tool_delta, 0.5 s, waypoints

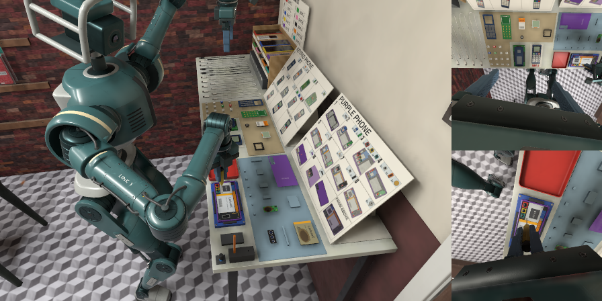R -28 680 663, 0 100 0, 83 0 56, 13. L 3 375 1029, 0 100 0, -11 0 -99, 110. Base. Camera 776, -1 65 76, 100 2 0

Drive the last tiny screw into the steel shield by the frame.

R500500498501500536487 L500500500 B500500500
